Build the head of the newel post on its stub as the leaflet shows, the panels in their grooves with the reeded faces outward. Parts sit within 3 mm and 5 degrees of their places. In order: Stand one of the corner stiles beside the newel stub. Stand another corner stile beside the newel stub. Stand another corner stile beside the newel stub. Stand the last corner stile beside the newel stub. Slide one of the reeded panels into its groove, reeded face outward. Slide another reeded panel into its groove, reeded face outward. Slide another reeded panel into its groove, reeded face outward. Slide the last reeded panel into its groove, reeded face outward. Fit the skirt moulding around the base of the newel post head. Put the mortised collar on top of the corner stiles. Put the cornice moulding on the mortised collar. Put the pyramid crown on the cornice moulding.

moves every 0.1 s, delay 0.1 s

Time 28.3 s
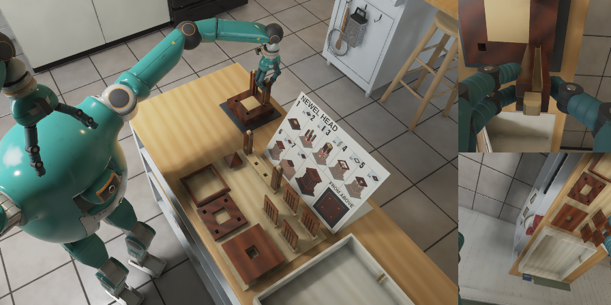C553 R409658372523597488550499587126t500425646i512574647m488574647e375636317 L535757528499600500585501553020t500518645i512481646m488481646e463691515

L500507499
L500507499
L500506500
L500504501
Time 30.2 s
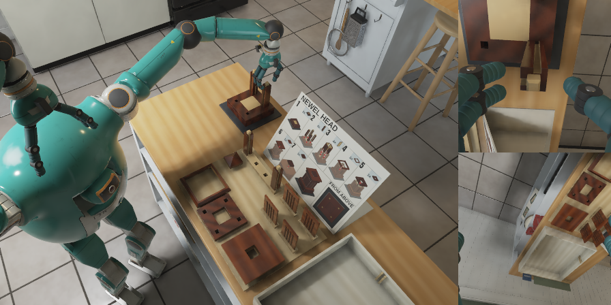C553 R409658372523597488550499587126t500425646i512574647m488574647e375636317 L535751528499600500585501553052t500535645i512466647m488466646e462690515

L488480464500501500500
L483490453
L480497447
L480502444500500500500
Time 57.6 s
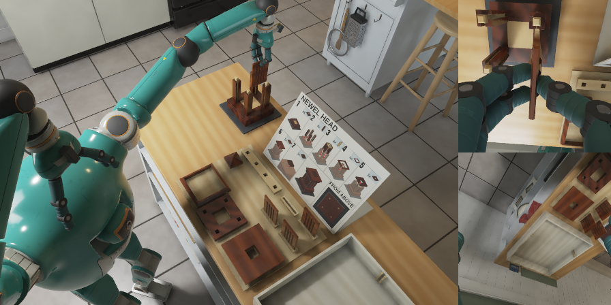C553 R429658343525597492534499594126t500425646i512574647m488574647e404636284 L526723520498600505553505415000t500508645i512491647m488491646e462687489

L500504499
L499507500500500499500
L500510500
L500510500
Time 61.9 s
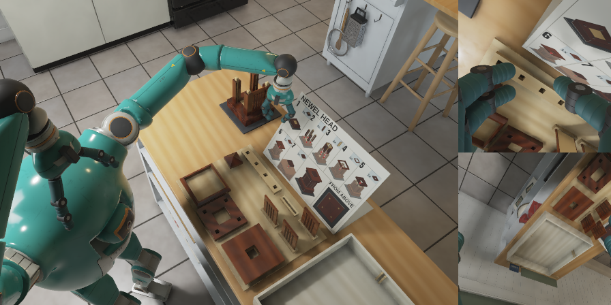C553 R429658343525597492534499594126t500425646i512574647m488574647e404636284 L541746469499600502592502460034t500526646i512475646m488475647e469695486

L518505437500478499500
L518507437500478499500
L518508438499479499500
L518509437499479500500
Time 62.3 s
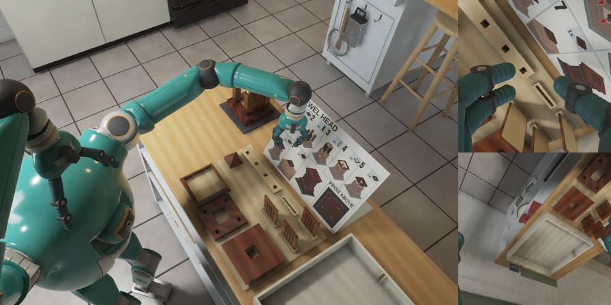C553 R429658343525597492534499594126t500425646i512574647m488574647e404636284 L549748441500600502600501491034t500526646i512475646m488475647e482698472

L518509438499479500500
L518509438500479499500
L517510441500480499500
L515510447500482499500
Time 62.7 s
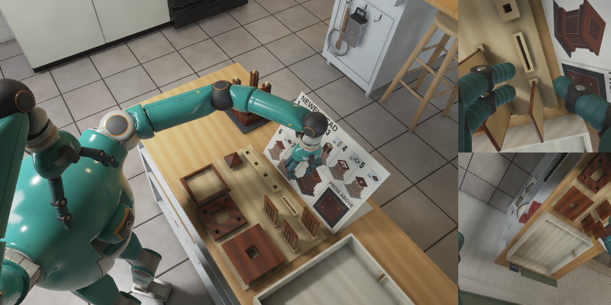C553 R429658344525597492534499594126t500425646i512574647m488574647e404636284 L557752414500600501597500523034t500526646i512475646m488475647e493702451

L514510453500484499500
L511509460499487499500
L509510468499490499500
L506513481500494499500
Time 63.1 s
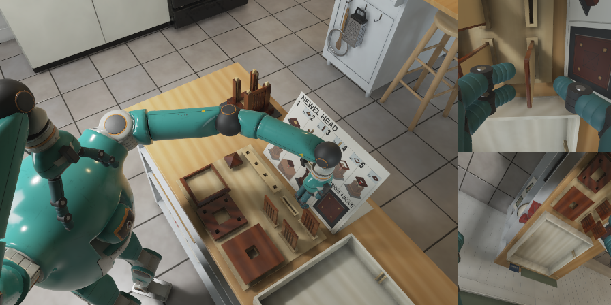C553 R429658343525597492534499594126t500425646i512574647m488574647e404636284 L563756393500600500589500546034t500526646i512475646m488475647e498704429

L503514491500497499500
L502509498
L501503500
L500500500500500500500
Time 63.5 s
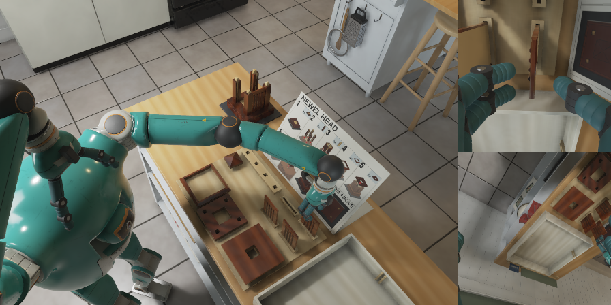C553 R429658343525597492534499594126t500425646i512574647m488574647e404636284 L565761388501600500586499552034t500526646i512475646m488475647e498707422

hold
L500501500t500495500i500504500m500504500
L499504500t500494500m500505500
L499508500t500494500i500504500m500505500
L499511500501500500500t500494500i500504500m500505500
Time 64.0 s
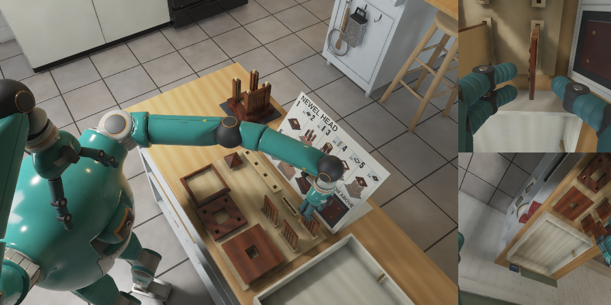C553 R429658343525597492534499594126t500425646i512574647m488574647e404636284 L565762387501600500586499552028t500523646i512477646m488477647e498707422

L499512500t500494500i500504500m500505500
L499511500t500494500i500504500m500505500
L500509500t500494500i500504500m500505500
L500507500t500494500i500504500m500505500
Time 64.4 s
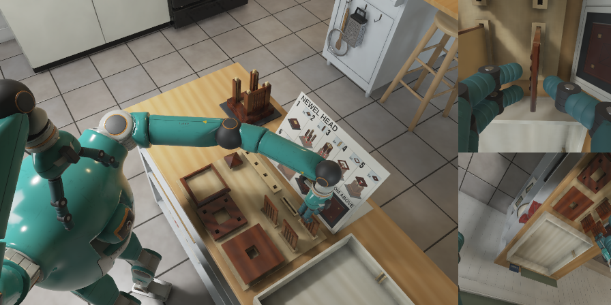C553 R429658343525597492534499594126t500425646i512574647m488574647e404636284 L564767387501600501586499552016t500516646i512482646m488483647e498709423

L500505500t500494500i500504500m500505500
Lt500494500i500504500m500505500
Lt500495500i500504500m500505500
Lt500499499i500504500m500501499
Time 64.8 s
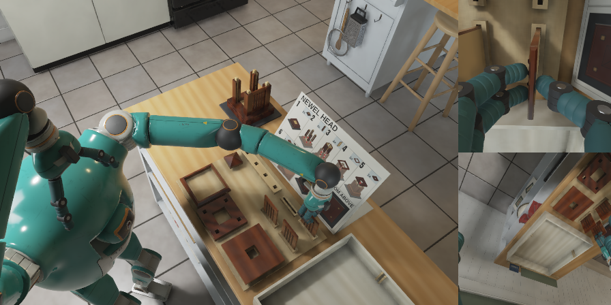C553 R429658343525597492534499594126t500425646i512574647m488574647e404636284 L564769388501600501586499552005t500509646i512486646m488488647e498711423

Lt500500499i500505500m500500499
Lt500492497i500503499m500506498
Lt500482492i500509496m500513495
Lt500475486i500516492m500520492
L500498500t500475485i500519491m500521490
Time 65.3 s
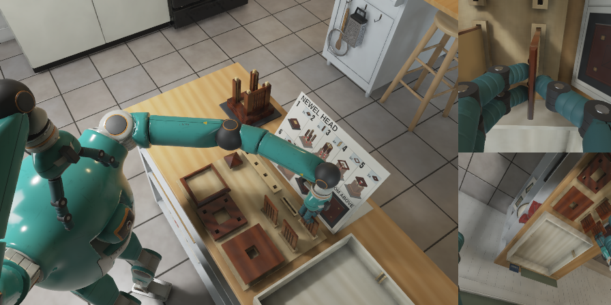C553 R429658343525597492534499594126t500425646i512574647m488574647e404636284 L564769387501600501586499552001t500507646i512488647m488489647e498711423

L500489500
L499479502m500521490
L494473513
L489471527500500501500
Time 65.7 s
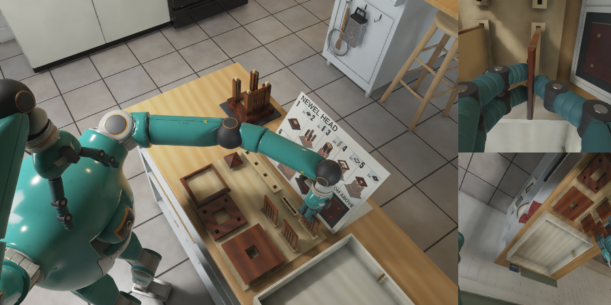C553 R429658343525597492534499594126t500425646i512574647m488574647e404636284 L564765388501600501586499551000t500506645i512489646m488489647e498708423

L484472542
L480475551
L478476556
L477477557
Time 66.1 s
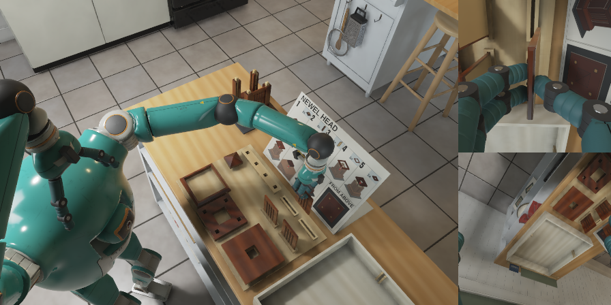C553 R429658343525597492534499594126t500425646i512574647m488574647e404636284 L558753404501600501586499552000t500506645i512489646m488489647e495703445

L477478558499500502500
L478480557
L478480557
L477480558
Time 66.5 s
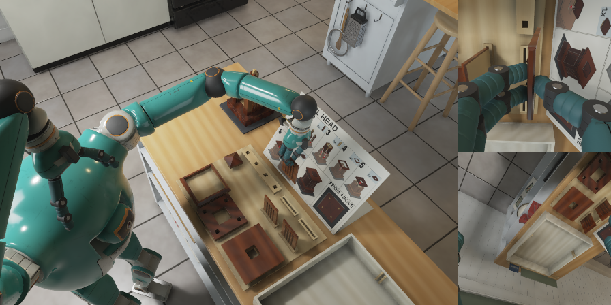C553 R429658343525597492534499594126t500425646i512574647m488574647e404636284 L548743429500600500586500552000t500506645i512489646m488489647e485697467

L477481558
L477482559500499502500
L478483558
L478483558
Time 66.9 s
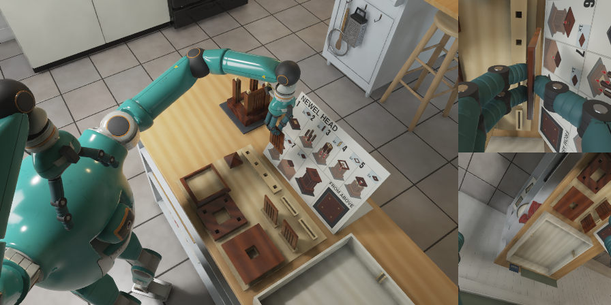C553 R429658344525597492534499594126t500425646i512574647m488574647e404636284 L538735454499600500585501552000t500506645i512489646m488489647e471692483

L477483558500500501500
L477483558
L478484559500500501500t500477486i500519490
L478485559
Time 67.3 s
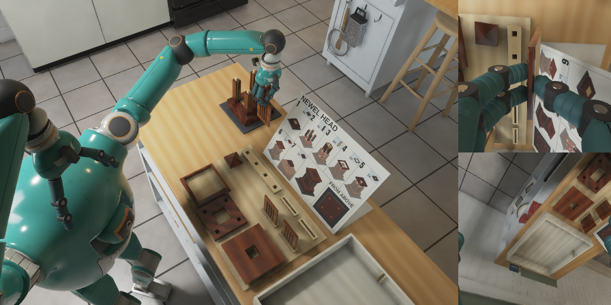C553 R429658343525597492534499594126t500425646i512574647m488574647e404636284 L527727480498600499585503552000t500506645i512489646m488489647e457687492

L478486558500500501500
L479487555
L481490550500500500500
L483493546
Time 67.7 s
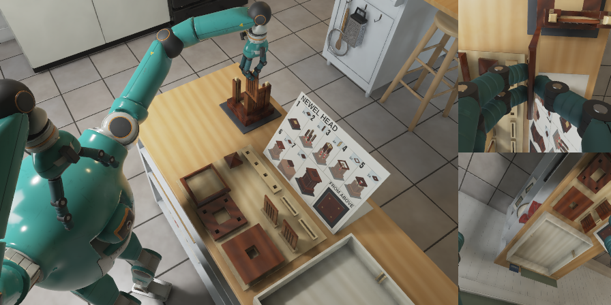C553 R429658344525597492534499594126t500425646i512574647m488574647e404636284 L518721505496600498585504552000t500506645i512489646m488489647e449684495

L486496538500500501500
L488500531
L493507519
L496511509
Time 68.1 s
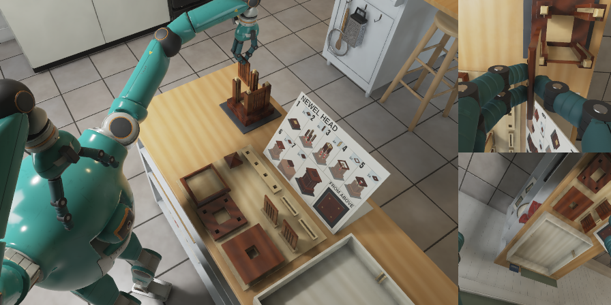C553 R429658344525597492534499594126t500425646i512574647m488574647e404636284 L511719522496600497585505552000t500506645i512489646m488489647e448683495

L499508503
hold
hold
hold
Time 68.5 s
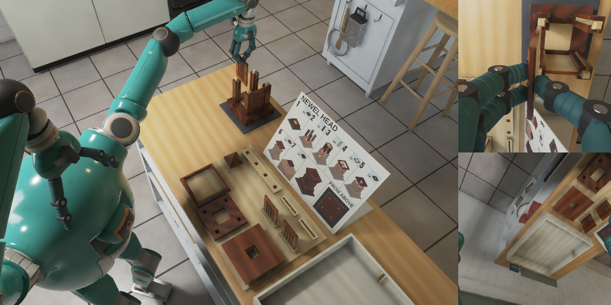C553 R429658343525597492534499594126t500425646i512574647m488574647e404636284 L510722525496600498585505552000t500506645i512489646m488489647e446683496

hold
L501501500499500500500
L502503500497500500500
L502504501497500501500
L501505501
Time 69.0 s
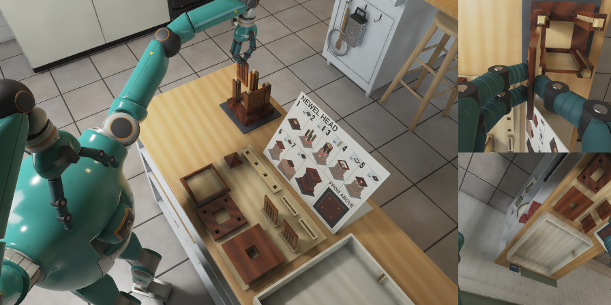C553 R429658343525597492534499594126t500425646i512574647m488574647e404636284 L510723525495600495585506552000t500506645i512489646m488489647e448684496

L501507500499500500500
L500509500
L499510500
L500510500
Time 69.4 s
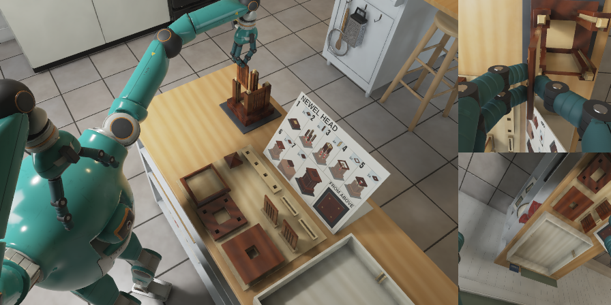C553 R429658343525597492534499594126t500425646i512574647m488574647e404636284 L511727525495600494585507552000t500506645i512489646m488489647e448684496

L500510500
L500510500
L499513500
L500517500
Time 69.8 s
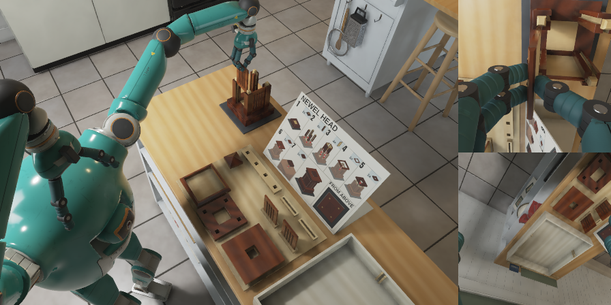C553 R429658343525597492534499594126t500425646i512574647m488574647e404636284 L511731525495600494585507552000t500506645i512489646m488489647e447684496

L500522500
L500527500
L500529500
L500530500
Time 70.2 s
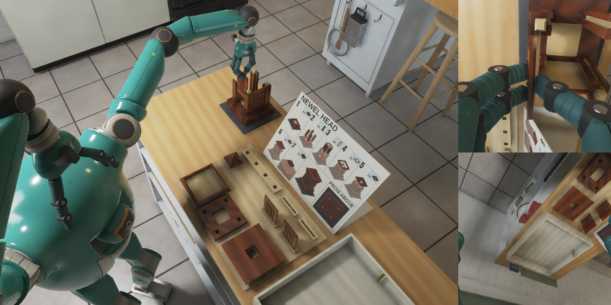C553 R429658343525597492534499594126t500425646i512574647m488574647e404636284 L510742525495600495585507552000t500506645i512489646m488489647e445684497

L500529500
L500527500
L500522500
L500515500
